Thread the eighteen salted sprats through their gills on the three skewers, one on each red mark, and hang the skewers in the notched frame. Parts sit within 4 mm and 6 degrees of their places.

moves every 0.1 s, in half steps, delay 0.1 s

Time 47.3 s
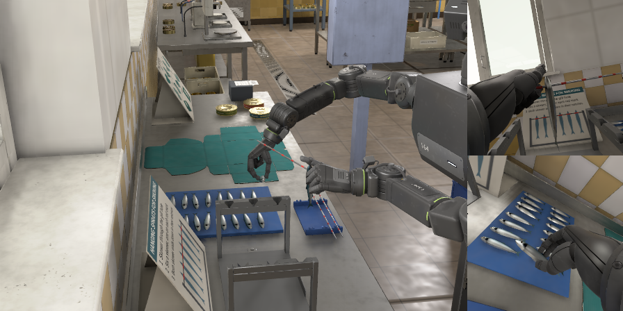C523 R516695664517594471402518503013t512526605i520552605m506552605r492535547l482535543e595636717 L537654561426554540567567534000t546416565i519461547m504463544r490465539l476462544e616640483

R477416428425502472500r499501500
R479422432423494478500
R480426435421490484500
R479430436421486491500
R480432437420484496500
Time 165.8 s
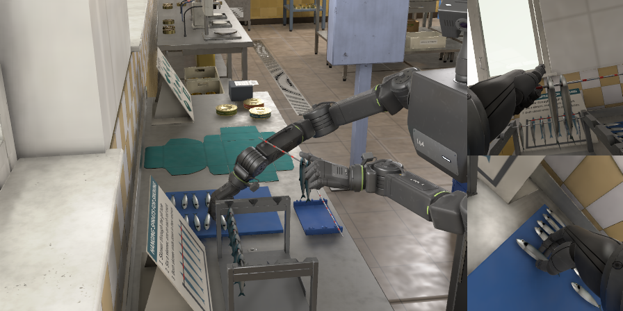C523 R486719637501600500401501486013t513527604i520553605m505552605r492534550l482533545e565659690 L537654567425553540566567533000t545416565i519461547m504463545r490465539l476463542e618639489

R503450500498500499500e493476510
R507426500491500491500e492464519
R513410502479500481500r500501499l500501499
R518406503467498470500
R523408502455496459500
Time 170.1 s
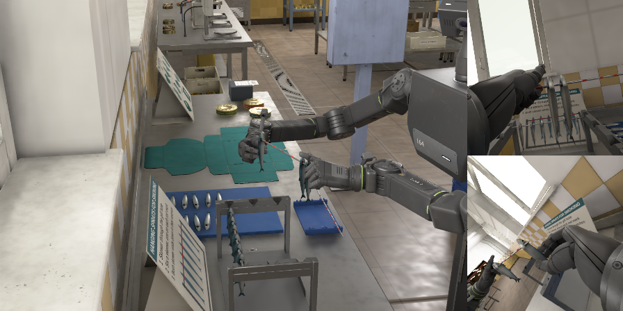C523 R515658620547498412412500453013t513527604i520553605m504552604r491536547l482535542e582668702 L537654567425553540566567533000t545416565i519461547m504463545r490465539l476463542e618639489

R564494384e489510480
R566494380e484510474
R566494385498502499500
R558494399
R547496418
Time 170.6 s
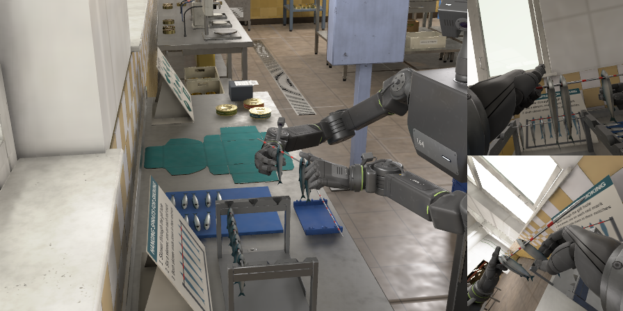C523 R526658597547498412412500453013t513527604i520553605m504552604r491536547l482535542e580670698 L537654567425553540566567533000t545416565i519461547m504463545r490465539l476463542e618639489

R534498444
R522500464
hold
hold
hold
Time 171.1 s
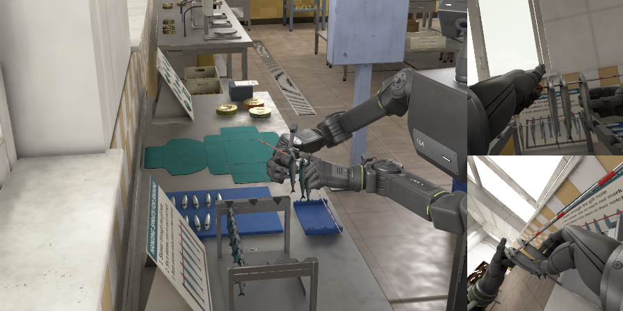C523 R533657585546497411411500454013t513527604i520553605m504552604r491536547l482535542e577671695 L537654566425553540566567534000t545416565i519461547m504463545r490465539l476463542e618639489

hold
Rt500508498i500496499m500496499
Rt500503500i500499500m500499500
Rt500499500i500501500m500501500
Rt500499500i500501500
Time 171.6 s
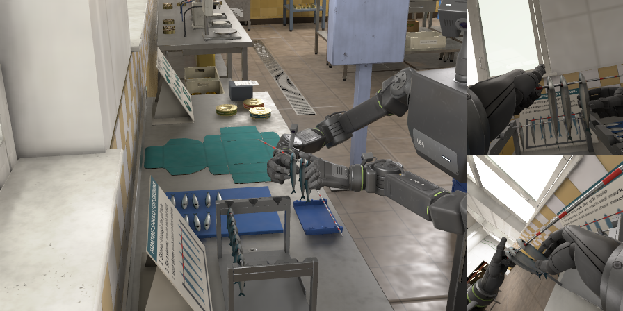C523 R533657585546497411411500454015t512526605i520553605m504553605r491536547l482535542e577671694 L537654566425553540566567533000t545416565i519461547m504463545r490465539l476463542e618639489

Rt500499500i500502500m500502500
Rt500498500i500503500m500502500
Rt500494500i500506500m500505500r500499501l500499501
Ri500504500m500505500r500500503l501498502
Rr500499504l500499503
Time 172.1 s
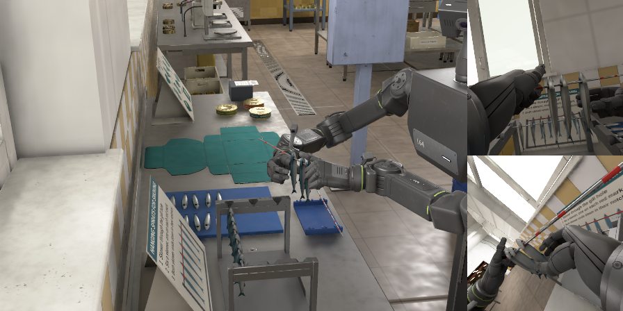C523 R533657585546497411411500454024t512521605i520558605m505557605r491536548l482535543e577671694 L537654566425553540566567533000t545416565i519461547m504463545r490465539l476463542e618639489

Ri500501500m501502500r500497504l500499503
Rr500498504l500499505
R502500501r500499504
R500500507l501500503
R490500525
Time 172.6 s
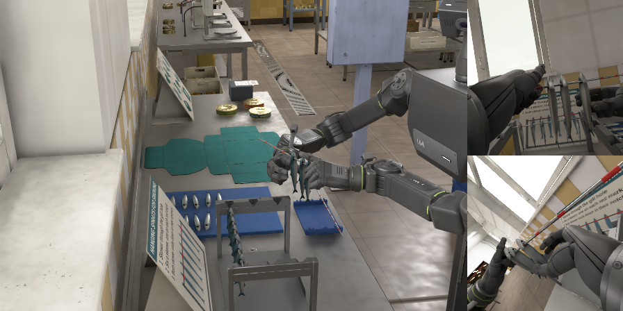C523 R533658585546497411411500454029t512519605i520560605m505560605r491533554l482533549e577671694 L537654566425553540566567533000t545416565i519461547m504463545r490465539l476463542e618639489

R478502546r500500501
R459504579
R446506609e521494529
R434506632
R428506645
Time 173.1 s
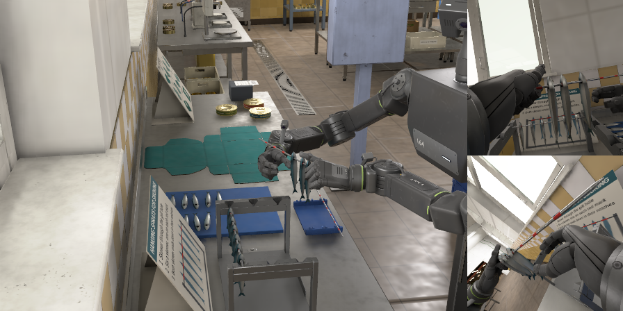C523 R526659598546497411411501454029t512518605i520560605m506560605r491533555l482533550e580671698 L537654566425553540566567533000t545416565i519461547m504463545r490465539l476463542e618639489

R427510647503500502500
R429514643509502504500
R435524628526506508500
R444536612541508511500
R451546595557512516500e486436537
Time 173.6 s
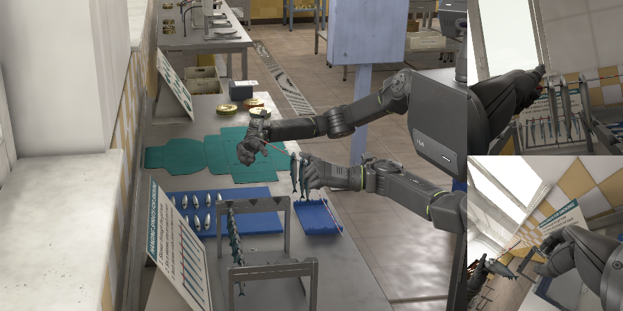C523 R511662626545505411410502455029t512518605i520560605m506560605r491534555l482533550e582667703 L537654567425553540566567533000t545416565i519461547m504463545r490465539l476463542e618639489

R457554587566514517500
R458558581572516519500
R459560579574516520500
R459562576576516521500
R457562575576516521500
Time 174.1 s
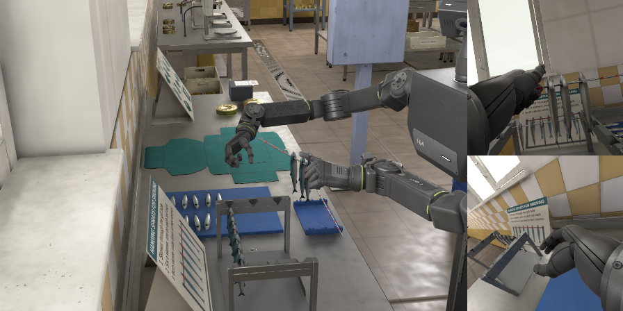C523 R501675643533549420406509467029t512518605i520560605m506560605r491533555l482533550e580655710 L537654567425553540566567533000t545416565i519461547m504463545r490465539l476463542e618639489

R458562573576516521500
R460562572576516521500
R460562572576516521500
R461564570574516523500
R460566567574516523500
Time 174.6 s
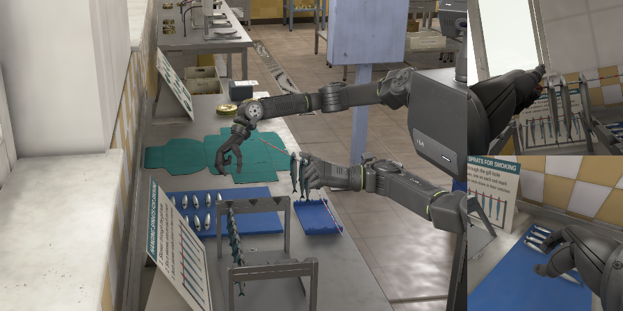C523 R492690659517587453402509482029t512518605i520560605m506560605r491533555l482533550e578648712 L537654567425553540566567533000t545416565i519461547m504463545r490465539l476463542e618639489

R461566566573516522500
R466570556565514519500
R471572545555512516500
R481564531536508511500
R491552516521504508500
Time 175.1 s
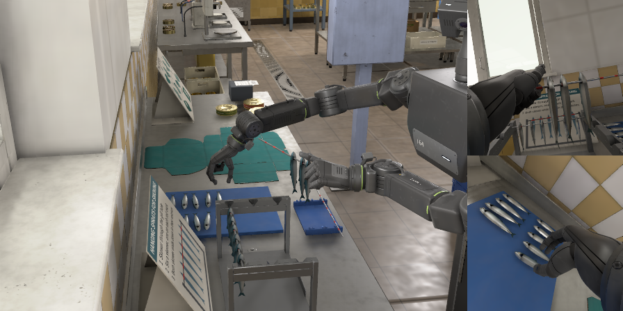C523 R484705673502600494400502494029t512518605i520560605m506560605r491533555l482533550e575650709 L537654567425553540566567533000t545416565i519461547m504463545r490465539l476463542e618639489

R499534504
hold
hold
hold
R501498498
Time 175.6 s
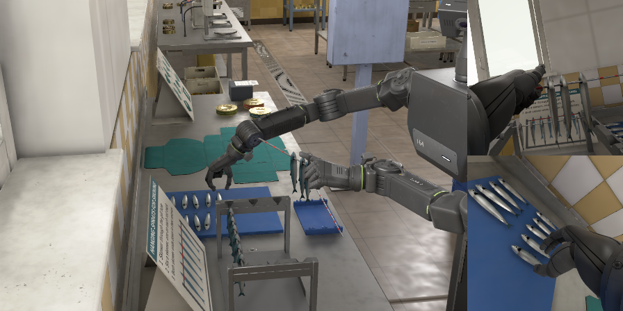C523 R483710674500600500400500495029t512518605i520560605m506560605r491533555l482533550e574653706 L537654567425553540566567533000t545416565i519461547m504463545r490465539l476463542e618639489

hold
R501500498t500503499i500498500m500498500
R500512500t501505499i500499500m500499500
R500524500500498500500t501509498i499497499m500497499r500501498l500500499
R499536502500496500500t501500500i499500500m499500500r500501500l500500501
R499542502500494500500t500502500i500498500m500498500r500500499l500500499
R499536502t499496501i501500501m500500501r500500501l500500501
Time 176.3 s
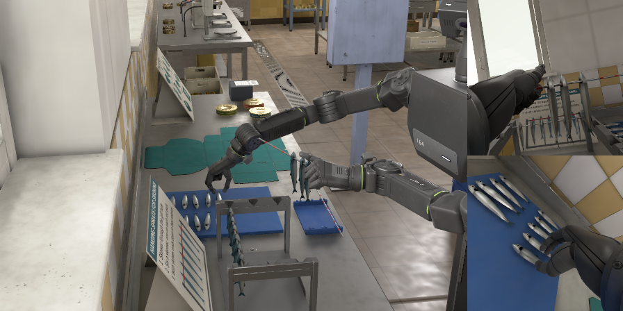C523 R483714674500600500400500494021t513525603i519558605m505558604r491534555l482533550e574654705 L537654567425553540566567533000t545416565i519461547m504463545r490465539l476463542e618639489

R502526501500498500500t500501500
R503514500t500497500r500500501
Rt500498500
hold
hold
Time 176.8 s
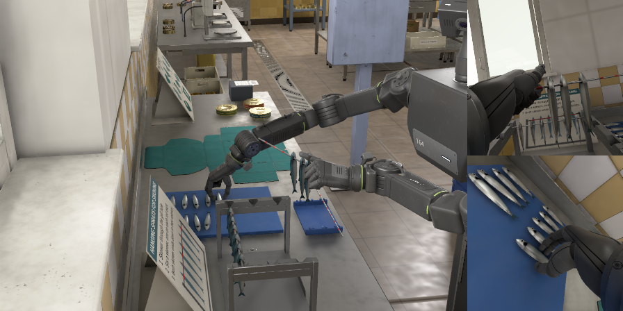C523 R482719675500600500400500493024t513522604i520558606m505557605r492534556l482533550e574656703 L537654567425553540566567533000t545416565i519461547m504463545r490465539l476463542e618639489

Rt500502501i500496500m500497500
Rt500504501i500494500m500495500
Rt500505500i500494500m500495500
Rt500506500i500493500m500495500
Ri500493500m500495500
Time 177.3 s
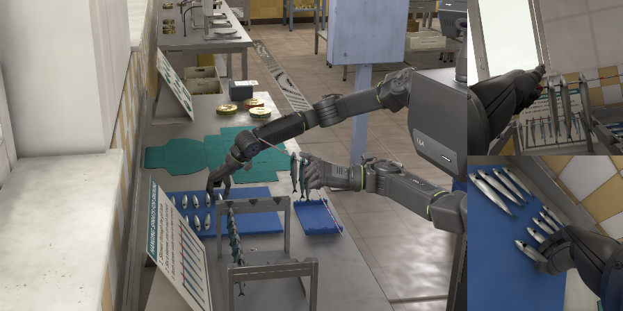C523 R482719675500600500400500493017t513524605i520553606m505553605r492534556l482533550e573656703 L537654567425553540566567533000t545416565i519461547m504463545r490465539l476463542e618639489

Rt500503499i499497499m500499499
Rt501508497i499496498m500498498r500500499l500500499
Rt501514495i498495497m500496497r500500497l501500498
Rt502515496i499494498m500495498
Rt502513496l501500498
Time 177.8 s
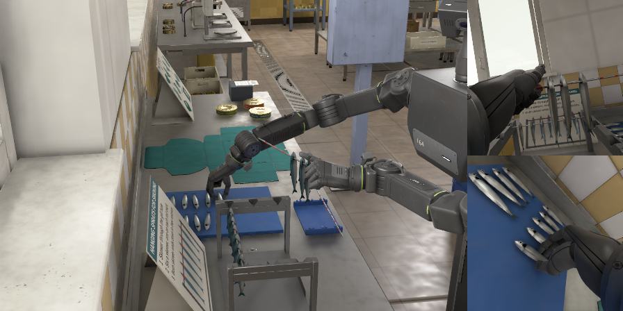C523 R482719674500600500400500493013t512526604i520551606m506552605r492534554l482533549e573657703 L537654567425553540566567533000t545416565i519461547m504463545r490465539l476463542e618639489

Ri499493498r500500498l501500498
Rm499494498r500500498
Rt501511497r500500498l500500498
R503494500
R503486500r500500498l500500498
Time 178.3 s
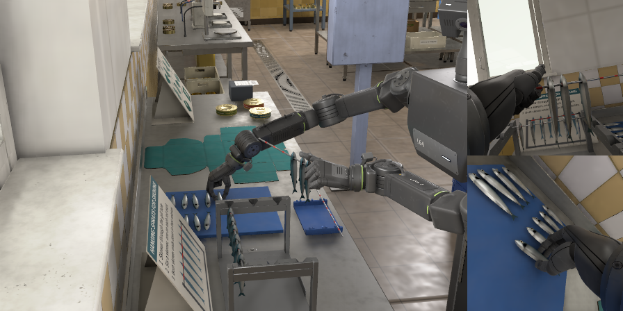C523 R482719675500600500400500493013t513526604i521551606m505551605r492534551l483533546e573656703 L537654567425553540566567533000t545416565i519461547m504463545r490465539l476463542e618639489

R504464498498500499500e496480509
R506440495495500497500
R511418484484500491500m500495498r500501498l500501499
R518406474470498484500
R525404461454496478500
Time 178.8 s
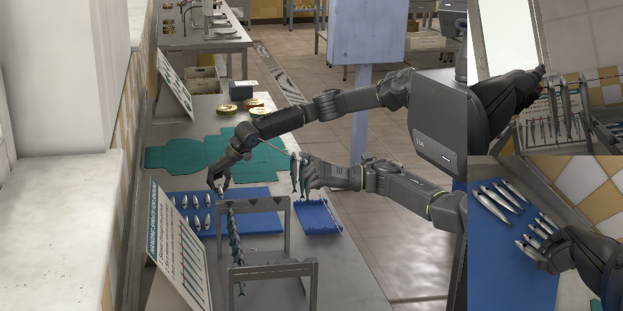C523 R483710673503600495400502493013t512526604i520551606m505551605r492534549l482534544e574653706 L537654567425553540566567533000t545416565i519461547m504463545r490465539l476463542e618639489

R533410452442496472500
R536414445435494471500r500501499l500501499
R537418443430492471500
R537420443429490472500
R537422443428488474500
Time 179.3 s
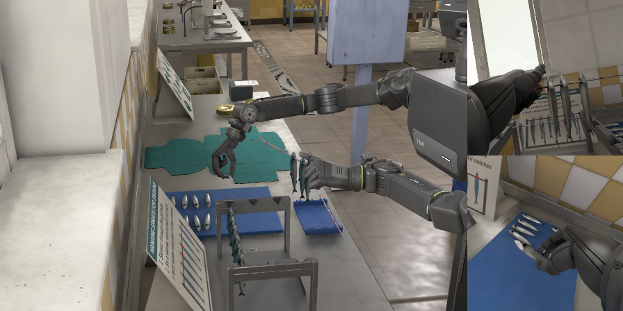C523 R490693662521588458402517486013t512526604i520551606m505551605r492535547l482535543e574648709 L537654567425553540566567533000t545416565i519461547m504463545r490465539l476463542e618639489

R538424441427488476500
R538424441426488480500
R540426443425488482500
R540426443423488485500
R540428443421488487500e509538487
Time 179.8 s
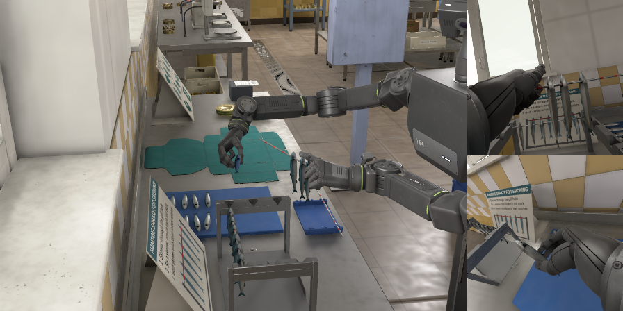C523 R497677650537554425407520469013t512526604i520551606m505551605r492535547l482535543e576651709 L537654567425553540566567533000t545416565i519461547m504463545r490465539l476463542e618639489

R540428440422488489500e510544482
R539430437425490492500e512552476
R539436437430492495500e515558471
R539448437443494497500
R538462439458496497500
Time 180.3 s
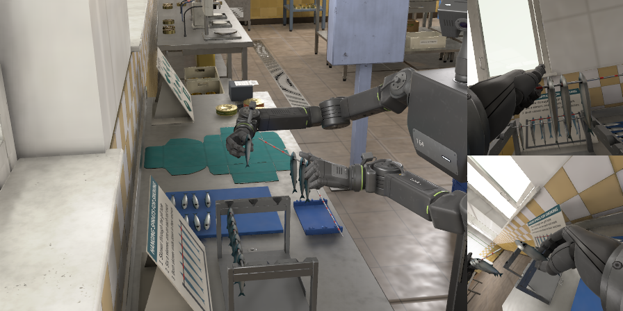C523 R505662637545510411411506455013t512526604i520551606m505551605r492535547l482535543e578660706 L537654567425553540566567533000t545416565i519461547m504463545r490465539l476463542e618639489

R534476448
R525488461
R517496475
hold
hold
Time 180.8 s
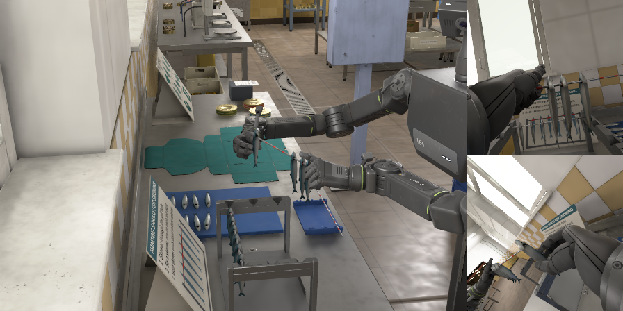C523 R510658629546498411411500454013t512526604i520551606m505551605r492535547l482535543e581666703 L537654567425553540566567533000t545416565i519461547m504463545r490465539l476463542e618639489

R503498500
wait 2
R503500495
R503500492
R504502491
R504502491
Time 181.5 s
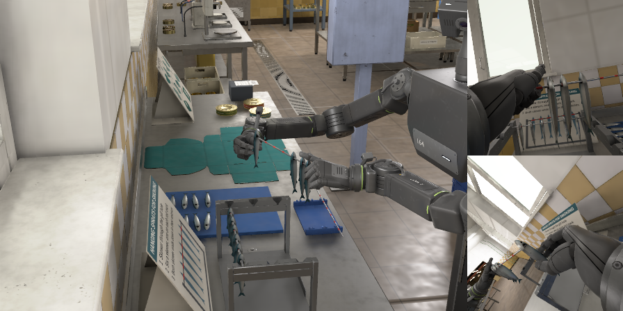C523 R510659628546497411411500454013t512526604i520551606m505551605r492535547l482535543e581666703 L537654567425553540566567533000t545416565i519461547m504463545r490465539l476463542e618639489

hold
R505500493
R509498491
R511498484
R519496469
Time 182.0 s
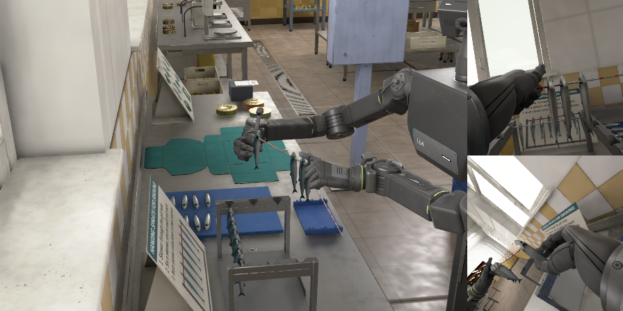C523 R511659626546497411411500454013t512526604i520551606m505551605r492535547l482535543e581667702 L537654567425553540566567533000t545416565i519461547m504463545r490465539l476463542e618639489

R530496450500500497500t502512497r499501500
R543494428502500494500
R555494407503500492500e498502499
R563492395502500490500
R566494392502500490500
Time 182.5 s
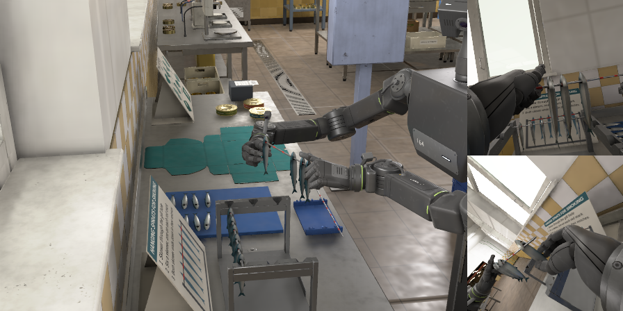C523 R517658614546497411411503454013t513526605i520551606m505551605r491536547l482535543e582668702 L537654567425553540566567533000t545416565i519461547m504463545r490465539l476463542e618639489

R558494404503500492500
R547496423502500494500
R533498445
R521500466
R513500482
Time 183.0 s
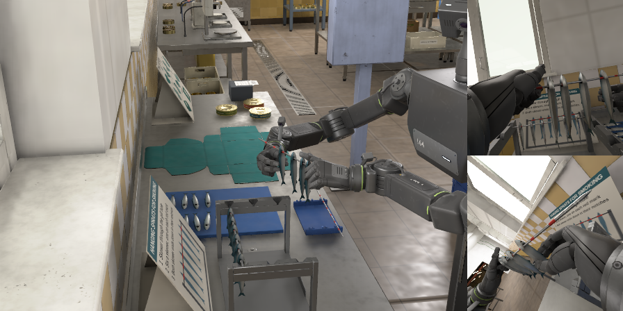C523 R527658597546496411412508454013t513526605i520551606m505551605r491536547l482535543e580668700 L537654566425553540566567533000t545416565i519461547m504463545r490465539l476463542e618639489

hold
hold
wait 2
Rt501506498i499496499m500498499
Rt499500500i500499500m500499500
Rt500499500i500501500m500501500
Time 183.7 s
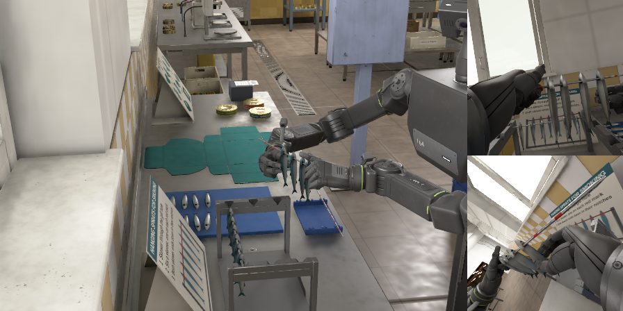C523 R528658596546496411412508454013t513525605i520551606m505551605r491536547l482535543e579669699 L537654567425553540566567533000t545416565i519461547m504463545r490465539l476463542e618639489

Rt500499500i500502500m500502500
Rt500499500i500503500m500503500
Rt500498500i500503500m500503500
Rt500494500i500507500m500506500r500498502l500500501
Rt500495500r500499503l500498504
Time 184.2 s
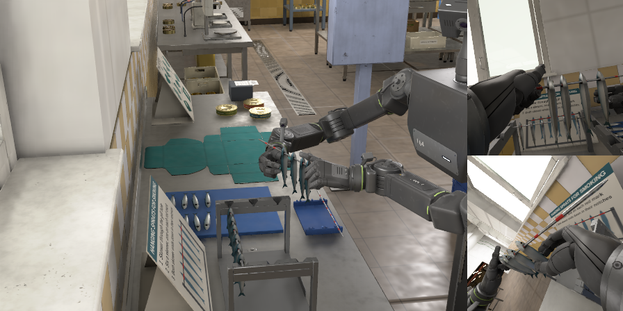C523 R528658596546496411412508454019t512523605i521555606m505555605r491536547l482535543e579669699 L537654567425553540566567533000t545416565i519461547m504463545r490465539l476463542e618639489

Rm500504500r500499506l500499503
Rr500499505
Rr500499504l501499503
Rr500500502
Rt500501500
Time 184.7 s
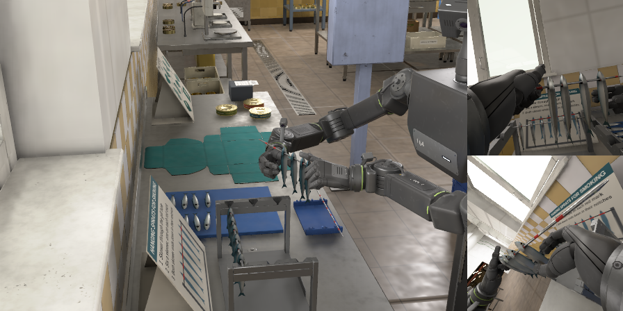C523 R528658596546496411412508454030t512518605i521561606m506560605r491534554l482533547e579669699 L537654567425553540566567533000t545416565i519461547m504463545r490465539l476463542e618639489

R502500504r500500501l500500501
R498500510l500500501
R490502525
R477502550
R461506580
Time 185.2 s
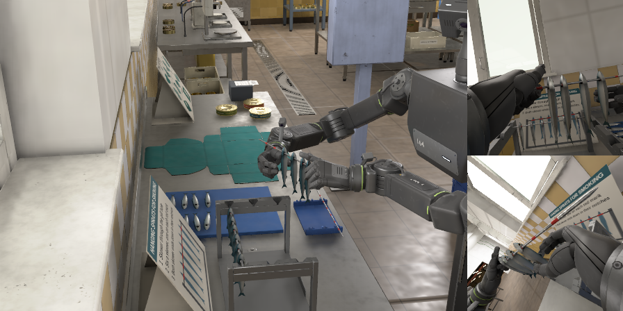C523 R526658598546496411412508454029t512519605i521561606m506560605r491534556l482532550e580669700 L537654566425553540566567533000t545416565i519461547m504463545r490465539l476463542e618639489

R447508607e510488521
R437510625502500501500
R434514630508500503500
R433520624518502505500
R438530610532506510500
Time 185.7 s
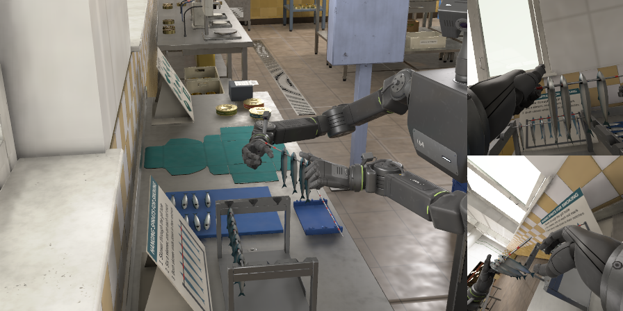C523 R515661620546498411412509454029t512519605i521561606m506560605r491534556l482532550e582666704 L537654567425553540566567533000t545416565i519461547m504463545r490465539l476463542e618639489

R441540595549508514500
R444550583560510520500
R445554576566512521500
R447556573568512521500
R446556570570512522500
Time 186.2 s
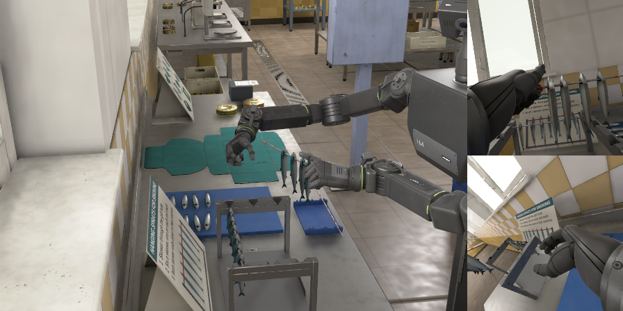C523 R502671638539533414408514463029t512519605i521561606m505560605r491534556l482532550e578658707 L537654567425553540566567533000t545416565i519461547m504463545r490465539l476463542e618639489

R446556570570512522500
R447558568572512523500e481464499
R447558568572514523500e479470495
R449558567572514523500e479474492
R447558565570512522500
